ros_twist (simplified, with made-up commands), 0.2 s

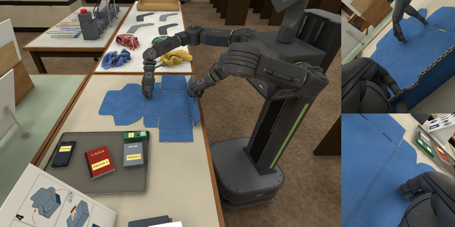R 596 -212 14, 0 3 -100, 28 96 3, 79, tips 13 -6 104, 18 85 105, 3 85 106, -10 86 102, -24 85 87. L 400 -68 54, 13 -2 -99, -97 19 -14, 5, tips 14 -25 90, 15 -48 92, 5 -37 62, -8 -34 56, -18 -33 50. Base. Camera 689 704 642, -16 -74 -65, -98 21 1

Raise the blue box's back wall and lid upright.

right_twist: {linear: {x: 0.000, y: 0.000, z: 0.000}, angular: {x: 0.00, y: 0.00, z: 0.00}}
right_gripper: {position: 0.078}
right_thumb: {thumb_x: 0.000, thumb_y: 0.000, thumb_z: 0.000}
right_index: {index_x: 0.000, index_y: 0.000, index_z: 0.000}
right_middle: {middle_x: 0.000, middle_y: 0.000, middle_z: 0.000}
right_ring: {ring_x: 0.000, ring_y: 0.000, ring_z: 0.000}
right_little: {little_x: 0.000, little_y: 0.000, little_z: 0.000}
left_twist: {linear: {x: 0.000, y: 0.000, z: 0.000}, angular: {x: 0.00, y: 0.00, z: 0.00}}
left_gripper: {position: 0.000}
left_thumb: {thumb_x: 0.000, thumb_y: -0.006, thumb_z: 0.000}
left_index: {index_x: 0.003, index_y: 0.014, index_z: -0.002}
left_middle: {middle_x: 0.000, middle_y: 0.000, middle_z: 0.000}
left_ring: {ring_x: 0.000, ring_y: 0.000, ring_z: 0.000}
left_little: {little_x: 0.000, little_y: 0.000, little_z: 0.000}
cmd_vel: {linear: {x: 0.000, y: 0.000}, angular: {z: 0.00}}
